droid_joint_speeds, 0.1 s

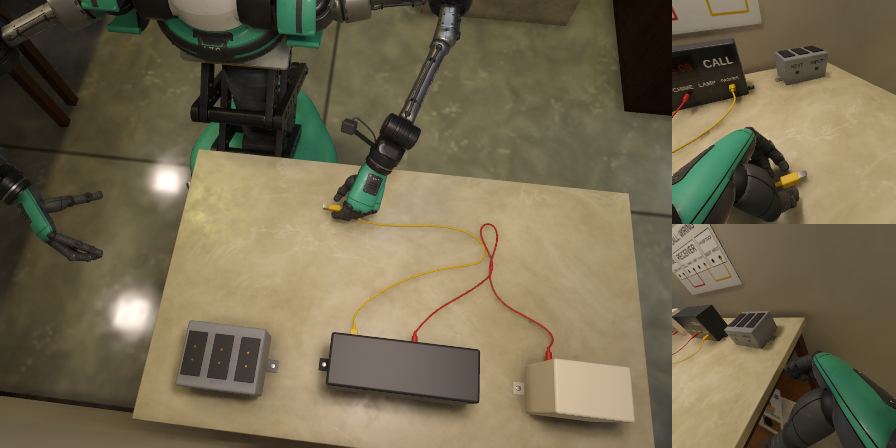R joints 89 60 -64 93 -66 55 -146, 599 -144 119, -25 77 -59, 97 20 -15, 96, tips 15 -12 123, 21 106 124, 4 106 125, -13 107 122, -28 104 102. L joints 78 106 -72 124 111 -34 17, 464 318 22, 0 -51 -86, -100 1 0, 12, tips 15 -28 124, 15 -66 125, 6 -43 74, -10 -40 66, -22 -39 59. Torso joints 133. Base. Camera 890 370 1027, -36 -5 -93, -12 99 0

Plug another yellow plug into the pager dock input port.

[0.00, 0.00, 0.00, 0.00, 0.00, 0.00, 0.00, 0.00, 0.000, 0.000, 0.000, 0.000, 0.000, 0.000, 0.000, 0.000, 0.000, 0.000, 0.000, 0.000, 0.000, 0.000, 0.000, -0.02, -0.03, -0.03, -0.03, 0.00, 0.04, -0.03, 0.87, 0.000, 0.000, 0.000, 0.000, 0.000, 0.000, 0.000, 0.000, 0.000, 0.000, 0.000, 0.000, 0.000, 0.000, 0.000, 0.000, 0.000, 0.000, 0.00]
